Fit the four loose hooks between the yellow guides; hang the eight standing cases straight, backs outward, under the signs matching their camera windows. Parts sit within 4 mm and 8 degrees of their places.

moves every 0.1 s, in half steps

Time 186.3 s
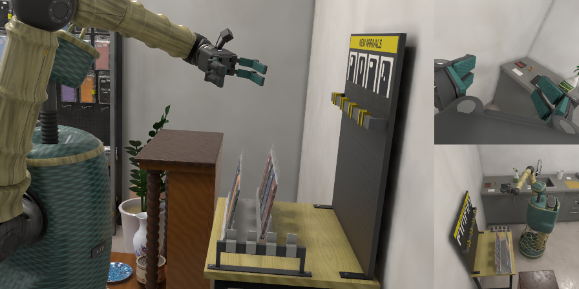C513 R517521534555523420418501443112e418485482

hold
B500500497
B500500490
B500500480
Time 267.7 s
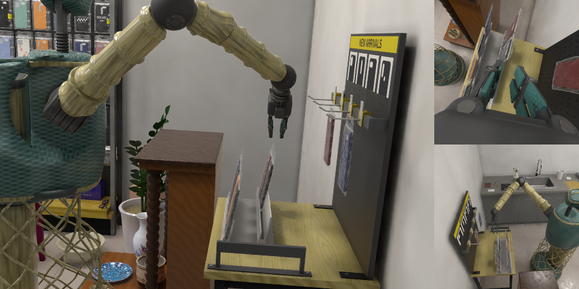C513 R558581670504587550600500492026e471481570

R480560565e532506542
R481552559e528506539
R484536543e520506529
R489520525e511504517
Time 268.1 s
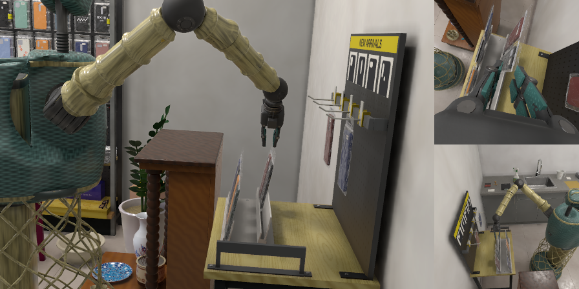C513 R554590681504587550600500492026e477482579

R495510510e506502508
Re502502502
hold
hold
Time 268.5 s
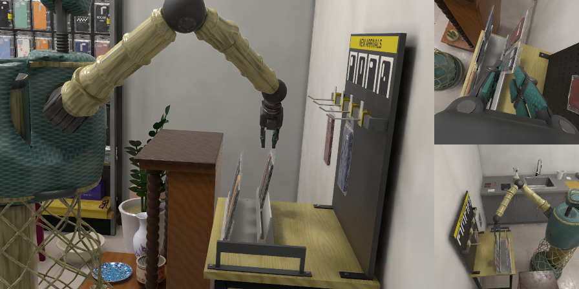C513 R554592682504587550600500492026e477483580

R508506506500500504500
R519518509501500510500
R535538516501500518500
R543552524501500524500
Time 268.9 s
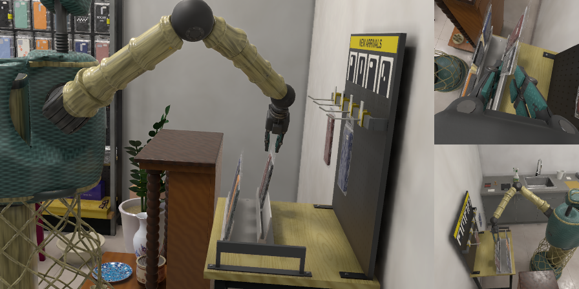C513 R559598685495586550599510492026e483488583

R533556526501500518500e556562531
R515550527501500510500
R501536522
R495524516
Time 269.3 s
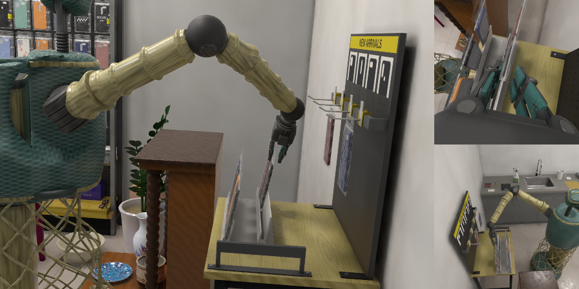C513 R563608690488586550598518492026e492498589

R497514510
hold
hold
R500498500502500500474
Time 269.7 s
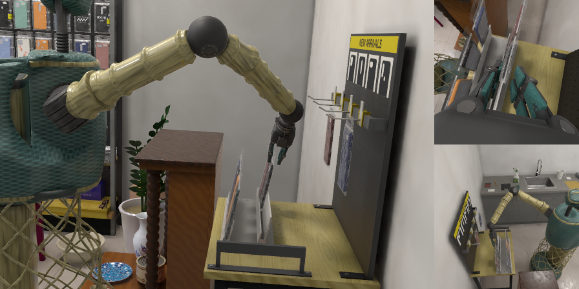C513 R562609691489586551598518492026e493499590

hold
hold
hold
R498496500
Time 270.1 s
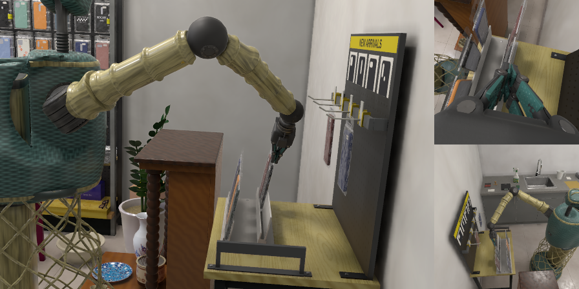C513 R563609691488585551598518493002e493499590

R500488500
R504476500
R506454500
R510434501
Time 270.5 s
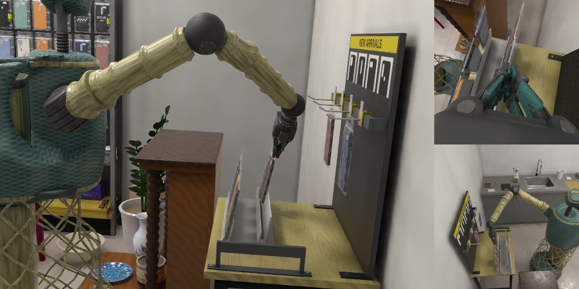C513 R564602690489585551598518492002e492497590

R510418501e482470499
R512410501e480470497
R524408499500500498500e482472503
R534412502500500496500e487476511
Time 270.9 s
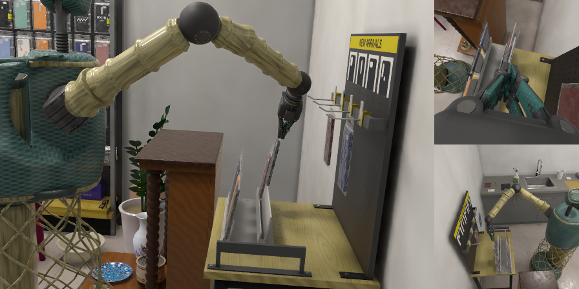C513 R568582690490585551598517492002e487490590

R537412516500500494500e489476523
R534414530497500490500e492474532
R528418543497500488500
R525422551499500488500
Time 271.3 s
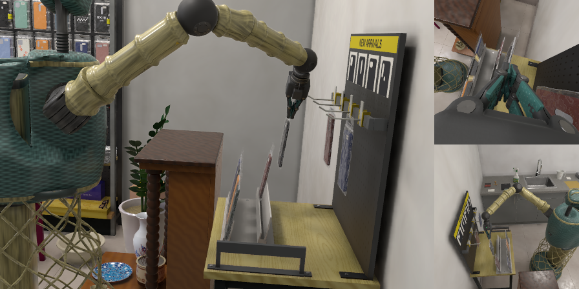C513 R576563697495587550599510493002e485484597

R529426557499500486500
R537434554499500488500
R547448546500500492500
R554466533502502494500e520516545
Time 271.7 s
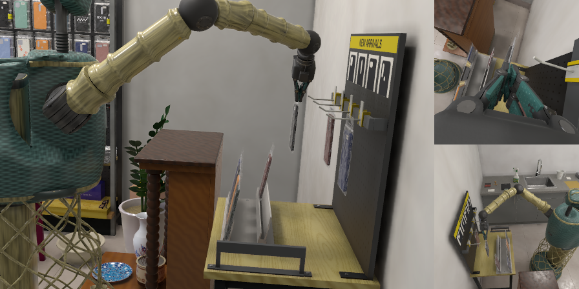C513 R583551707501587549600503493002e486481610

R547484517502502494500e519520527
R530496504
R512498499
R502498500
